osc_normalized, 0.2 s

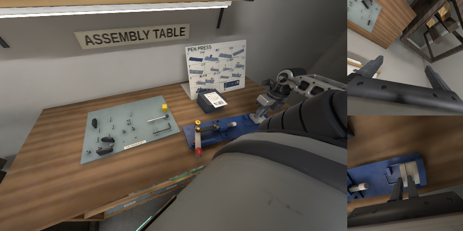R 140 -622 909, 1 1 -100, -42 -91 -2, 13. L 380 342 1440, 44 16 -88, -19 98 8, 110. Base. Head -39 48. Camera 102 -49 1336, 52 -42 -74, -62 -78 0

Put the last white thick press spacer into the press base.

[0.000, 0.000, 0.000, 0.000, 0.000, 0.000, 0.50, 0.000, 0.000, 0.000, 0.000, 0.000, 0.000, -1.00, 0.000, 0.000, 0.000, 0.000, 0.000]
